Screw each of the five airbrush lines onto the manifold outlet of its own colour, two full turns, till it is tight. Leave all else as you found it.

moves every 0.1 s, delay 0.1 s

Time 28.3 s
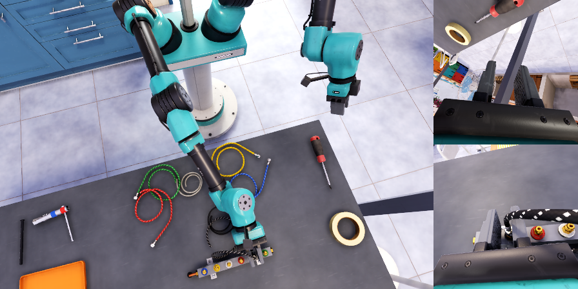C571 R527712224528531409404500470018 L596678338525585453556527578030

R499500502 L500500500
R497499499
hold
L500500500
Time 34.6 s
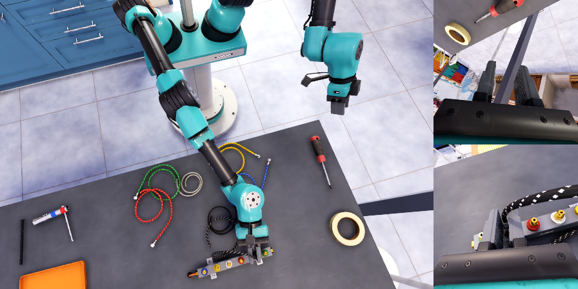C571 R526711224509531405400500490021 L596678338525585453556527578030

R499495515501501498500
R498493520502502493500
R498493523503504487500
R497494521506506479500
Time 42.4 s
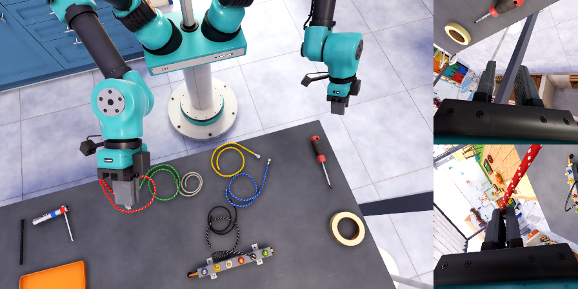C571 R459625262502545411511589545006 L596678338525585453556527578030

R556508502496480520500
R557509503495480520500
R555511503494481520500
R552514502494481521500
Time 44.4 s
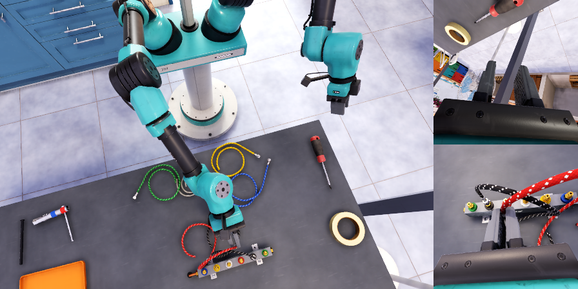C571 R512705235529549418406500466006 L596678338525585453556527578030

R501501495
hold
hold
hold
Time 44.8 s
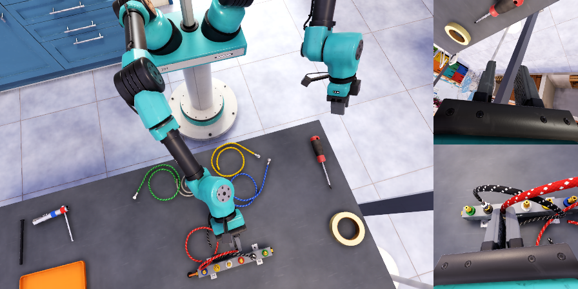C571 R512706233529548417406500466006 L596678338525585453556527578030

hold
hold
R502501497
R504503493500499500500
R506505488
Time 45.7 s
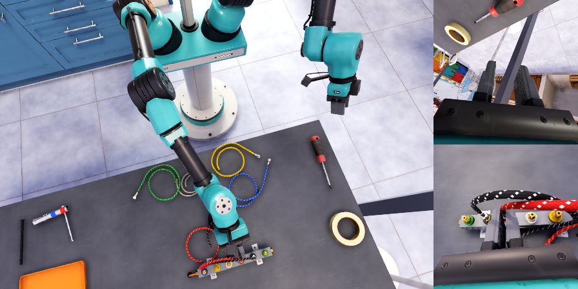C571 R515709226532548418407500464006 L596678338525585453556527578030

R501505497
R499502499500500500500
hold
hold
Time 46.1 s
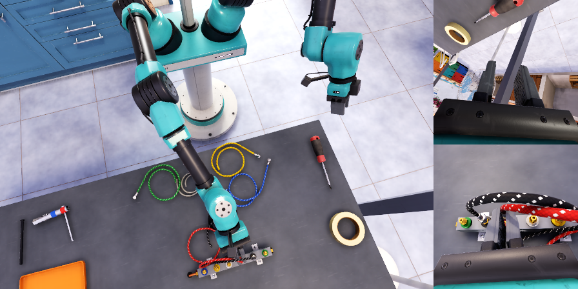C571 R516710225532548418407500463006 L596678338525585453556527578030

hold
R500500500
hold
R500501500
R500502500
R499503500
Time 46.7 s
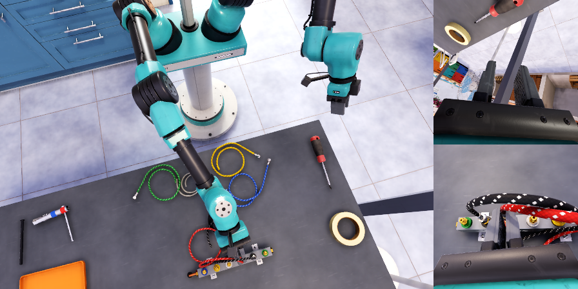C571 R516711225532548418407500463006 L596678338525585453556527578030

R499504500
R500504500
R501503500
R500503500500502500500
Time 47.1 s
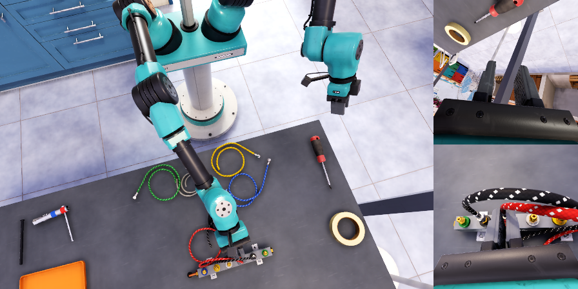C571 R516712225532548418407500463006 L596678338525585453556527578030

R500503500500505500500
R500503500500506500500
R500503500501504500500
hold
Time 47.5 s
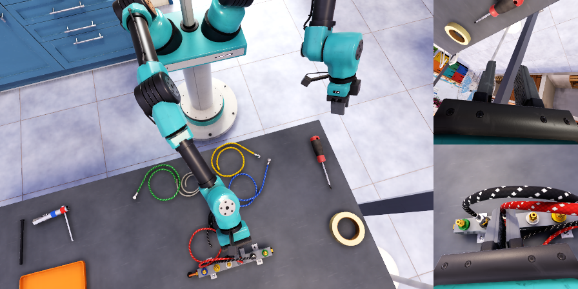C571 R516712225527548416405500470006 L596678338525585453556527578030

hold
R500500500
R500498500
hold
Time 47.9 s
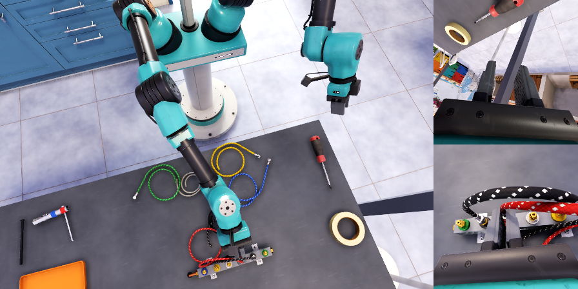C571 R516712225526549417405500470006 L596678338525585453556527578030

hold
R500499500499504500500
R500501500499509500500
R501501500500515500500
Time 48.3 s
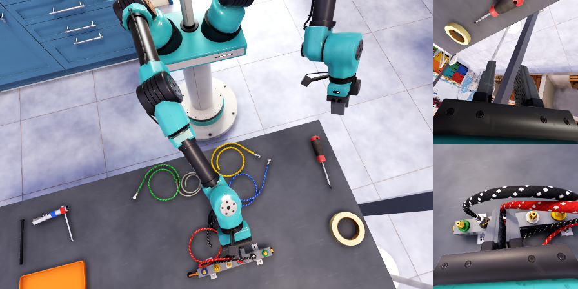C571 R516712225521548415403500476006 L596678338525585453556527578030

R501501500500518500500
R501501500500516500500
R501502500500511500500
R500502500500506500500
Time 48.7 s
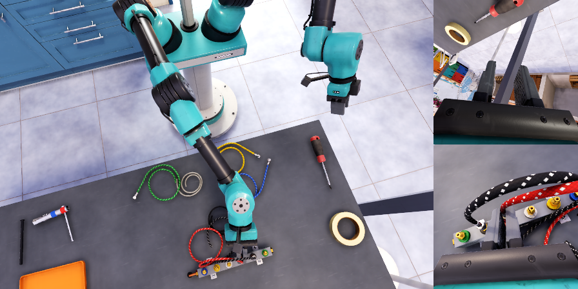C571 R516712225500548412400500500006 L596678338525585453556527578030

hold
hold
R500502500500500500512
hold
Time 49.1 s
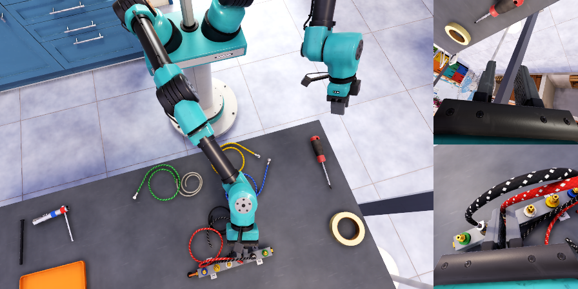C571 R516712225499548412400500501008 L596678338525585453556527578030

hold
hold
hold
R500499499497496500500
R500498498495492499500
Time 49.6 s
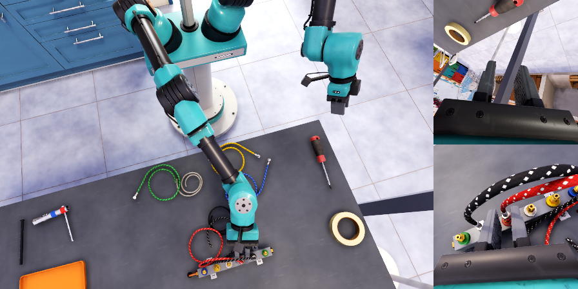C571 R516712225500547412400500500018 L596678338525585453556527578030

R499499497494491499500
R500500498494491499500
R500500498494490499500
R500499498494489499500
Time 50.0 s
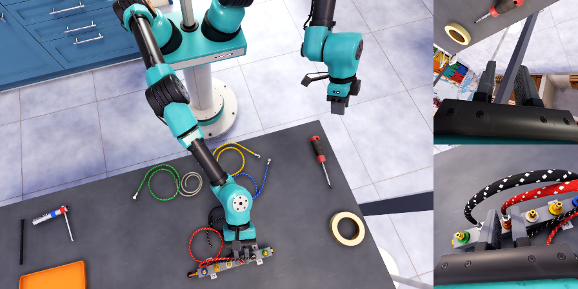C571 R516712224512539409401500487018 L596678338525585453556527578030

R500499498494490498500
R499499498495492498500
R497500498497495499500
R494500497
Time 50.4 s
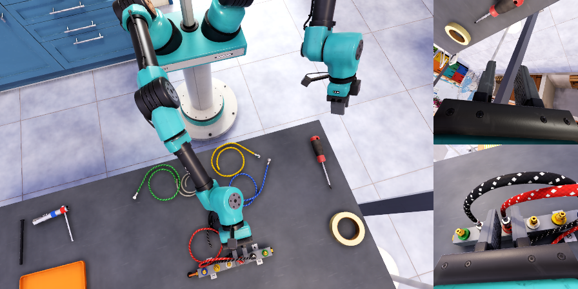C571 R516711223524531408403500474018 L596678338525585453556527578030

R497501493500499500500
R500501487
R501501484
R502500486 L500500500
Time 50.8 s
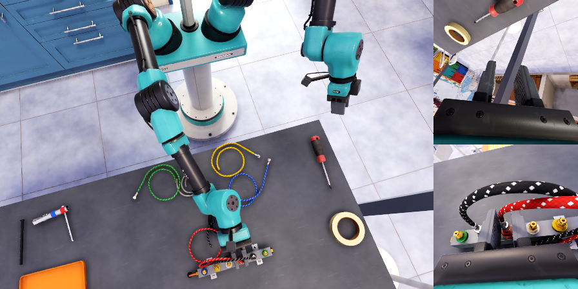C571 R516711220526531409404500473019 L596678338525585453556527578030

R506500493
R509500500
R507500507 L500500500
R501500512
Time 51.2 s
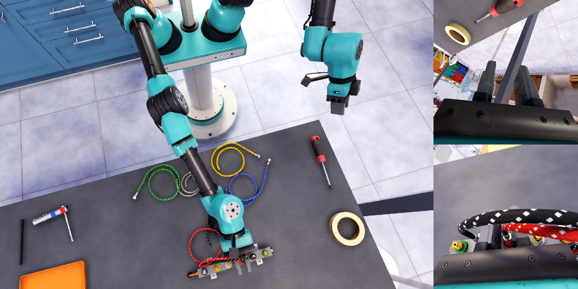C571 R518711218525531408404500473019 L596678338525585453556527578030

R499500515 L500500500
R498500515
R494500508
R490500500
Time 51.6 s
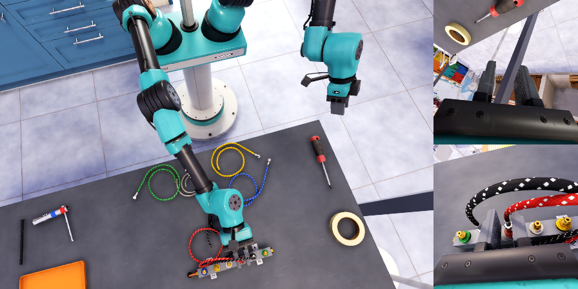C571 R517711223525531408404500474018 L596678338525585453556527578030

R493501492
R500501488 L500500500
R501501485
R502500487
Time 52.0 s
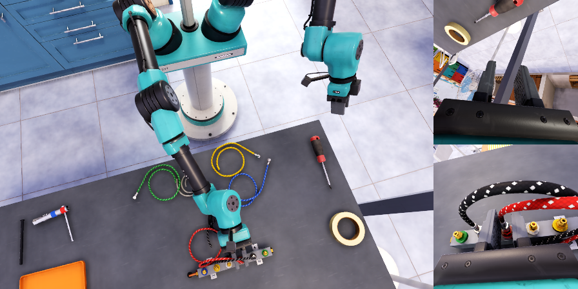C571 R516712219526531409404500473019 L596678338525585453556527578030

R506500493 L500500500
R510500500
R507500507
R501500512 L500500500
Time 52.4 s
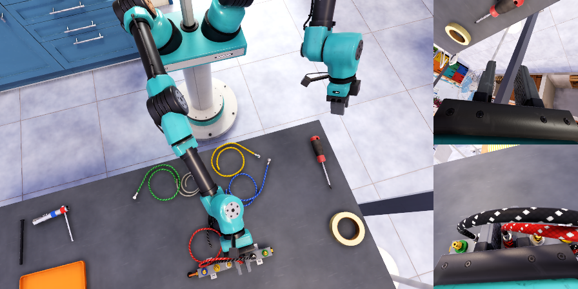C571 R518712218525531408404500474018 L596678338525585453556527578030

R499499515
R498499514
R494500508 L500500500
R490500500
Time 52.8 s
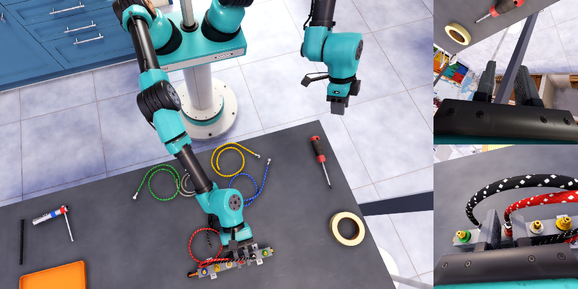C571 R517712223525531408404500474018 L596678338525585453556527578030

R492500492
R499500488 L500500500
R501501484
R502500485
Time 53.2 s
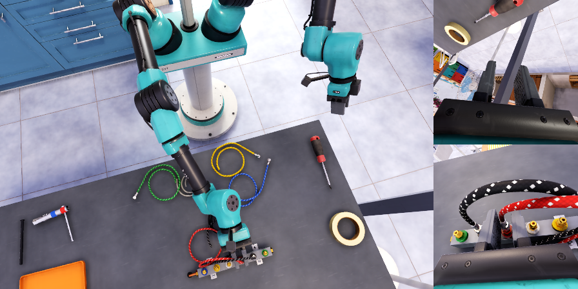C571 R516712219526532409404500473019 L596678338525585453556527578030

R506500492 L500500500
R510500499
R508500507
R501500512 L500500500
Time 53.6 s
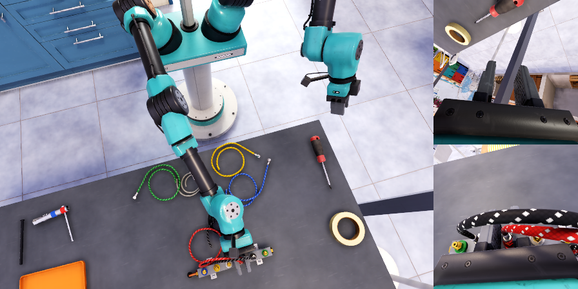C571 R518712218525531408404500473019 L596678338525585453556527578030

R499500516
R498500515
R493500509 L500500500
R490501501
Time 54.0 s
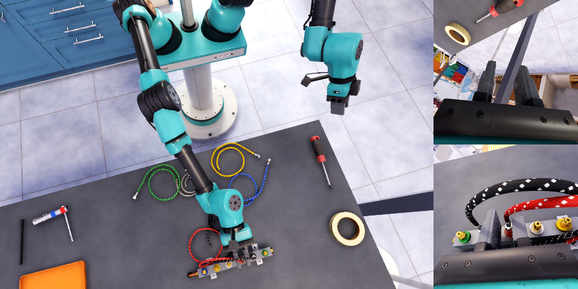C571 R517712223525531408404500473018 L596678338525585453556527578030

R493500492
R499501488 L500500500
R501501484
R502500486 L500500500
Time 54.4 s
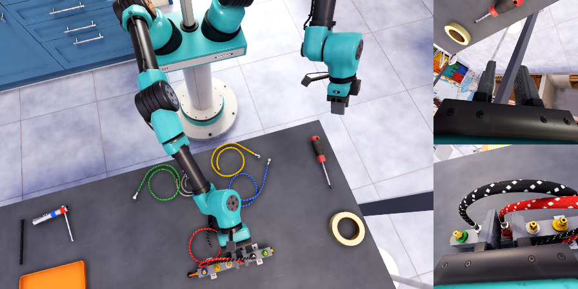C571 R516712220526532409404500473019 L596678338525585453556527578030

R506500492
R510500500
R508500507
R501499511 L500500500
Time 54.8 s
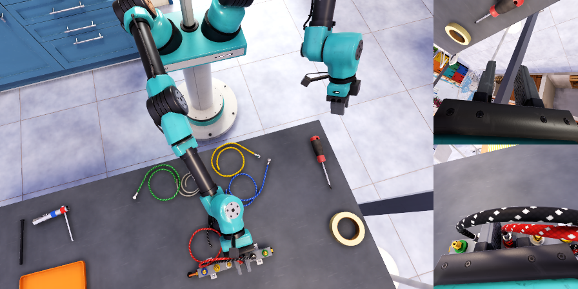C571 R518712218525531408404500474019 L596678338525585453556527578030

R500499512
R500500510
R498500506 L500500500
R497499501
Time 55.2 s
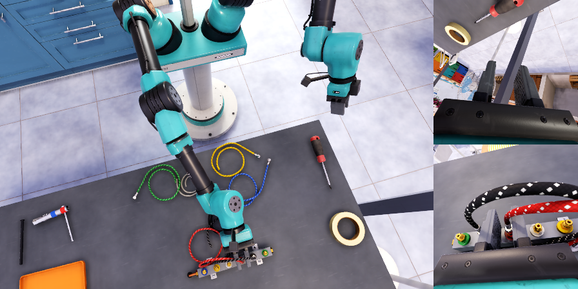C571 R517712222525531408404500474018 L596678338525585453556527578030

R498498499500496499500
R499499499500493500500 L500500500
R499500500501495500500
hold
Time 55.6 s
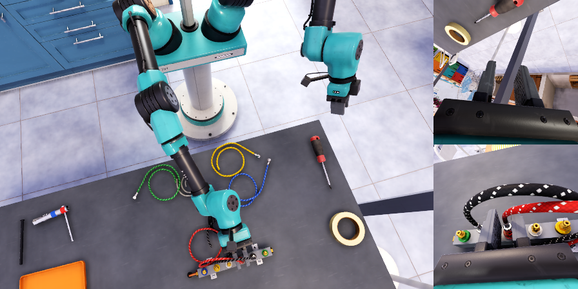C571 R517711222531531410405500468018 L596678338525585453556527578030

R500500500500499500500
hold
hold
R499500500500500500482
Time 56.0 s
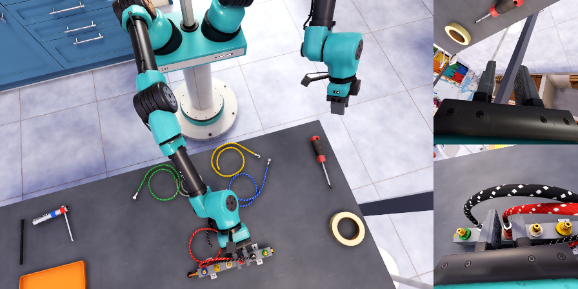C571 R517711222532531410406500467018 L596678338525585453556527578030

hold
R500500499
hold
hold
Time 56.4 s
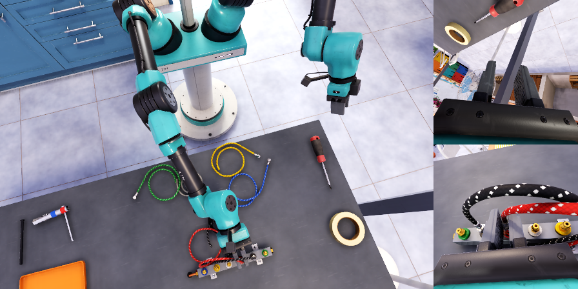C571 R517711222532531410406500467012 L596678338525585453556527578030

R500500499500503500500
R500500499500507500500
R499500499499514500500
R499500499499520500500
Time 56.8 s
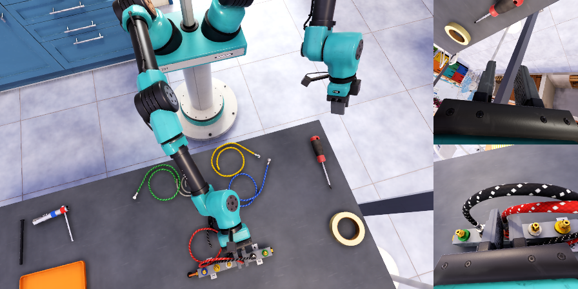C571 R517711222525531408404500474012 L596678338525585453556527578030

R499501500500519500500
R499501500501516500500
R499501501501510500500
hold
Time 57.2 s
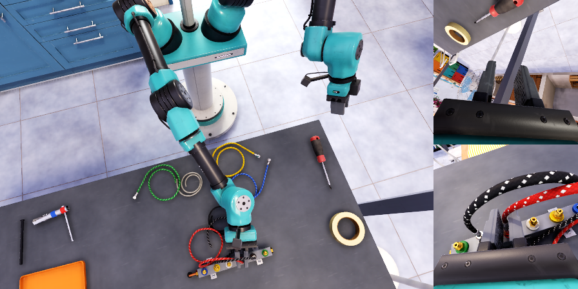C571 R516711221501531405400500499012 L596678338525585453556527578030

hold
R500501502500501500518
R500500504
R500496509
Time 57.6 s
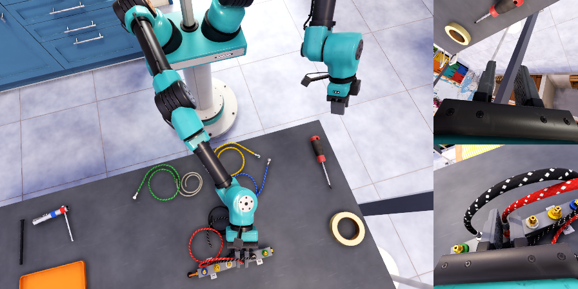C571 R516712222500531405400500500022 L596678338525585453556527578030

R500494516501500500500
R500492525503499501500 L500500500
R501489533504497502500
R501487539506496503500
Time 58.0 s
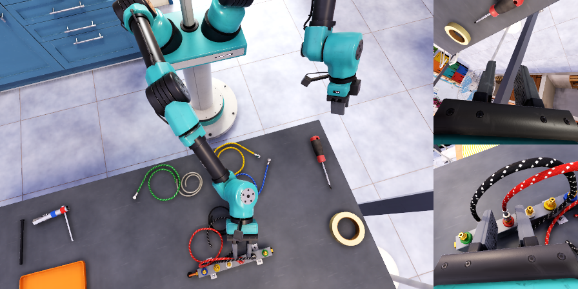C571 R516709230500533406400499499030 L596678338525585453556527578030

R499487541509497503500
R498483540510502501500
R497480537511509498500
R497479535513516496500
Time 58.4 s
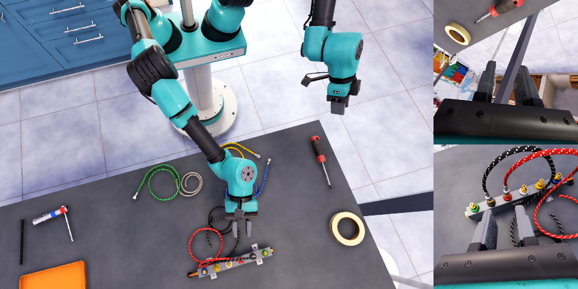C571 R516702248500544410400497499030 L596678338525585453556527578030

R496480533515521494500
R501486534518523493500
R507494534520522492500
R515501536522521490500
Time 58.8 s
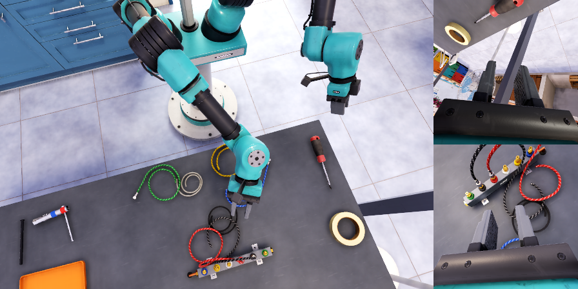C571 R516695262481564426404504529030 L596678338525585453556527578030

R520506538524520488500
R525510539526517486500
R526510537527514484500
R527510536528512482500
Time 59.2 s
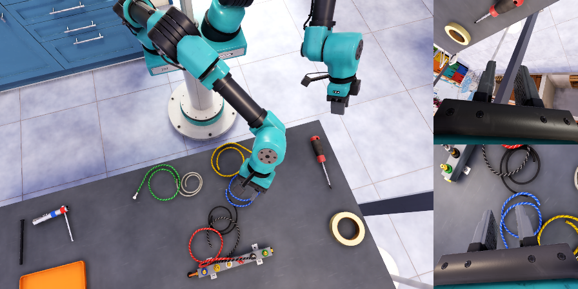C571 R525698280483592464419507558030 L596678338525585453556527578030

R526509534528509482500
R526511534529506481500
R524514533529503481500
R522517530528502481500
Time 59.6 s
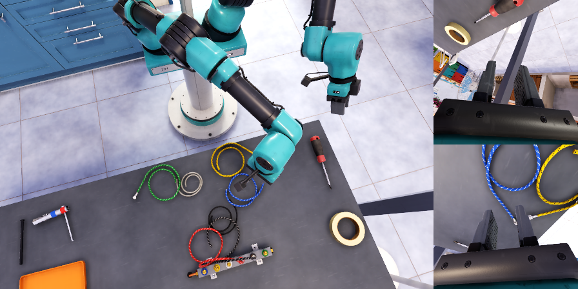C571 R535702293504600501426503567030 L596678338525585453556527578030

R520516526526501481500
R516515519522500482500
R513513511515500485500
R509513504509500490500
